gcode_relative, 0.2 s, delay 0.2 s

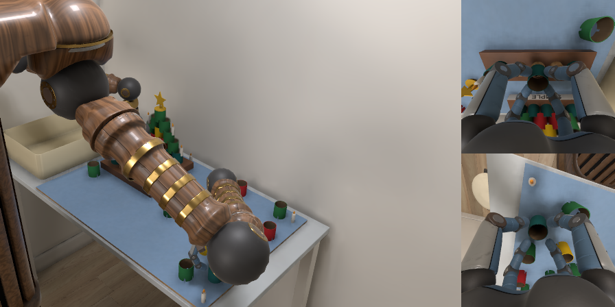R 396 -378 71, 0 0 -100, 51 86 0, 56, tips 0 -38 179, 38 0 178, 0 37 179, -38 0 179. L 577 207 105, 0 0 -100, -70 71 0, 42, tips 0 30 178, 31 0 178, 0 -31 178, -30 0 178. Base. Camera -380 -985 1021, 69 52 -50, 63 -77 7

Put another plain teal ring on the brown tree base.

T1 G91 G1 X-0.5 Y-0.5 Z-4.3 A0.0 B0.0 C0.0 S43.3
T1 M100 (thumb) 0.0 0.9 0.0
T1 M100 (ring) 1.1 0.0 0.0
T2 G91 G1 X-0.1 Y0.4 Z-7.6 A0.0 B0.0 C0.0 S40.5
T2 M100 (thumb) 0.0 3.2 1.2
T2 M100 (index) 5.7 0.0 2.2
T2 M100 (middle) 0.0 -4.1 1.5
T2 M100 (ring) -5.3 -0.1 2.3
